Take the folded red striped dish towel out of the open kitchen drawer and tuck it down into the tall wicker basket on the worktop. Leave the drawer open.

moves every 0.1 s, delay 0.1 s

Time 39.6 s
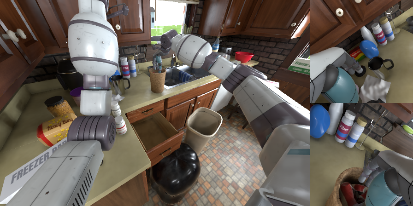C538 R507578459500600500463500593055t521520653i530595654m506595655e596551356 L442537397499600500552500414119t521513652i530370654m506370654e451572305

R500479500502500501500e502490500
R500465499503500501500
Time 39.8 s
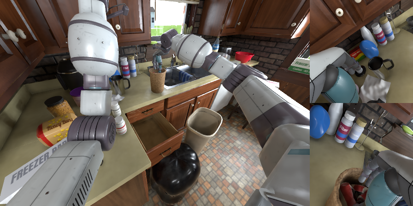C538 R507576459500600501463499593055t521520653i530595654m506595655e596551355 L442537397499600500552500414119t521513652i530370654m506370654e451572305

R500459498503500501500
R500458494503500501500
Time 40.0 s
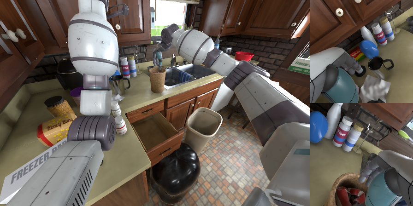C538 R507570459499600502463498593055t521520653i530595654m506595655e596548355 L442537397499600500552500414119t521513652i530370654m506370654e451572305

R500459490503500501500
R500464478503500501500
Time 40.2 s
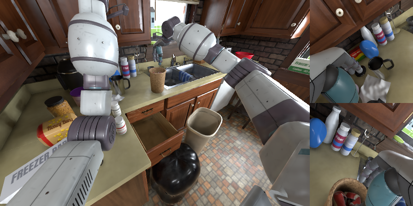C538 R507559457498600505463495593055t521520653i530595654m506595655e596545356 L442537397499600500552500414119t521513652i530370654m506370654e451572305

R498470462503500501500e522491491
R499477452503500501500
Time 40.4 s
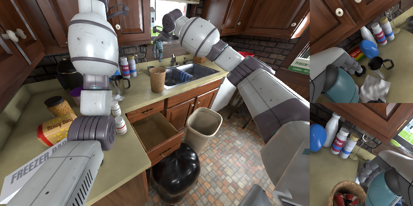C538 R507552452497600507463492593055t521520653i530595654m506595655e598543355 L442537397500600500552500414119t521513652i530370654m506370654e451572304

R499482450503500501500
R498487458502500501500
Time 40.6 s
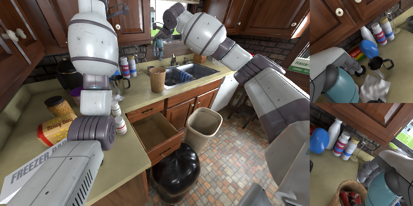C538 R506548442497599510464489593055t521520653i530595654m506595655e603542353 L442537397500600500552500414119t521513652i530370654m506370654e451572305

R498491470501500501500
R498496483
